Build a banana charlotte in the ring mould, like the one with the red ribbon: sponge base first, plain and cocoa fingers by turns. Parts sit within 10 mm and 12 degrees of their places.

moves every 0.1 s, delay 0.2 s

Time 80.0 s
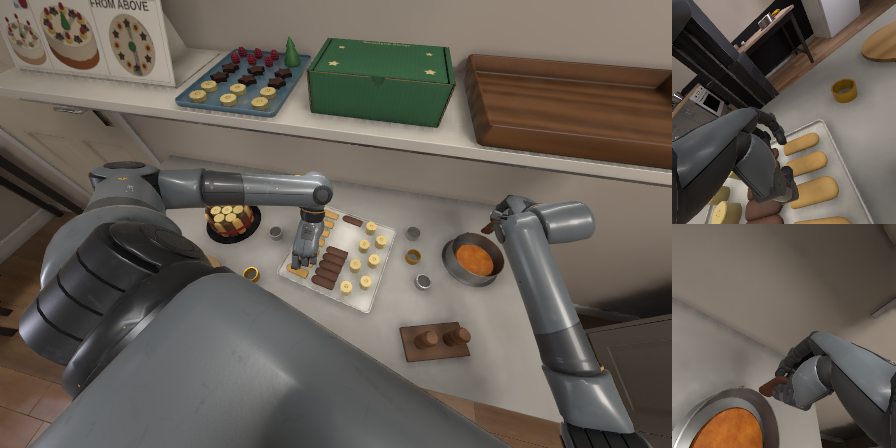C556 R611629336505599512543487589009t517534624i525559624m506559624r487540564e591608222 L475652323500600499522501597019t517478608i526430609m506456575r487459566e408573317 E530556

hold
hold
hold
R499502500499502501500 L501504500
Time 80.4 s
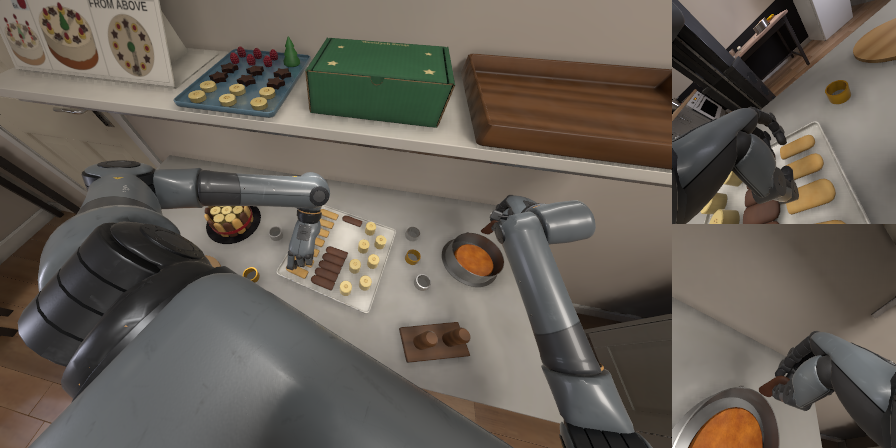C556 R610629336505599512543487589009t517534624i525559624m506559624r487540564e591608222 L474652323500600499523501597019t517478608i526430609m506456575r487459566e408573316 E530556

R498505499498503501500 L501509500
R498511499 L501517501498500501500
R499518500 L501522502
R500521502501500500500 L501517501498500501500
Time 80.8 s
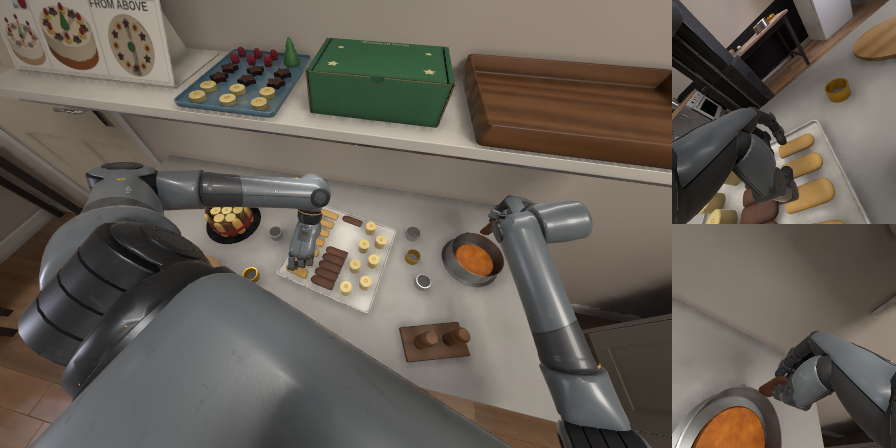C556 R610631336505599510546489588009t517534624i525559624m506559624r487540564e590609222 L474657323499600497523503597019t517478608i526430609m506456575r487459566e409576317 E530556

R501519504 L501509501
R502516503 L501504503502500499500
R501515502 L502502505504500498500
R501516502498500501500 L504502509504500498500
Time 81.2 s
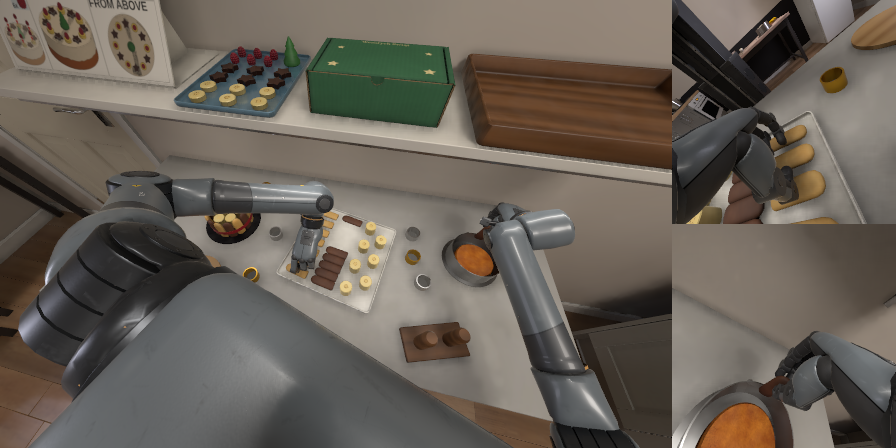C556 R610639337505599511546489588009t517534624i525559624m506559624r487540564e588610222 L474662324499600497523503597018t517478607i526430609m506456575r487459566e411579317 E530556

R501515502496500501500 L505502512503500499500
R501512503496500502500 L507501515502500499500
R501509502496500502500 L507501517
R500505501 L507501517501500500500
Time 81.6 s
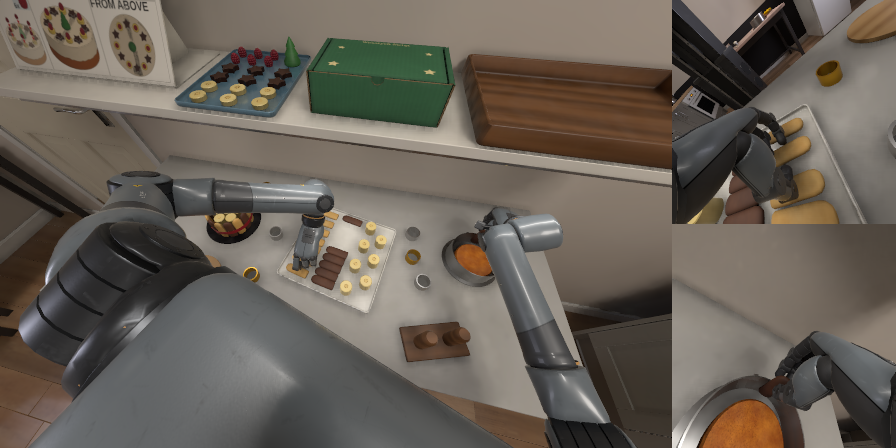C556 R611645338503600507546492588009t517534624i525559624m506559624r487540564e587610224 L476662328500600501523499597017t517477607i526430609m506456575r487459566e413580318 E530556

L506501515
R500500500 L504501510t500502501
L501501504500500499500
L499502497t500503501
